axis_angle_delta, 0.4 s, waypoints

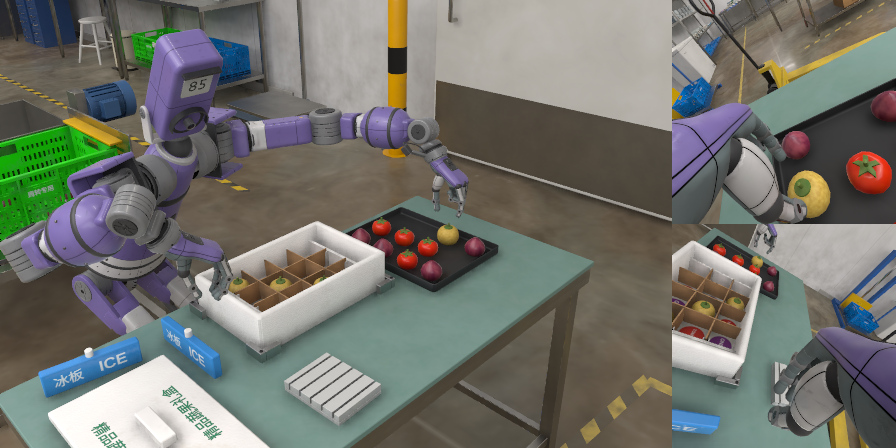R 479 -391 233, 0 0 -100, 62 78 0, 14, tips 15 32 124, 21 62 125, 4 62 125, -13 62 122. L 703 357 102, -2 -9 -100, -98 22 0, 32, tips 15 -15 125, 15 -79 125, 6 -44 74, -10 -40 66. Base. Camera 1194 -1212 905, -42 79 -46, 89 45 -4

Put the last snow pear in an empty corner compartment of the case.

right position: 0.0 0.0 0.0; rotation: 0.27 -0.34 0.90 0.7; gripper: 1.5; thumb: 0.0 0.0 0.0; index: 0.0 0.1 0.0; middle: 0.0 0.0 0.0; ring: 0.0 0.0 0.0
left position: 0.1 0.2 -0.9; rotation: 0.98 -0.12 0.17 0.4; gripper: 3.2; thumb: 0.0 -0.1 0.0; index: 0.0 0.1 0.0; middle: 0.0 0.0 -0.1; ring: 0.0 -0.1 0.0
base: 0.0 0.0 0.0
